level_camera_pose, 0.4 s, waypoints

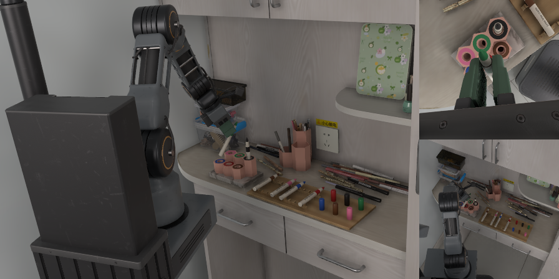R -6 597 1522, 44 89 12, 26 0 -97, 12. Base. Camera 776, -4 38 92, 99 11 0
R498649631544589512526500403012 B500500500

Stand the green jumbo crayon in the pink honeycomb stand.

R501649634569570518526500403000
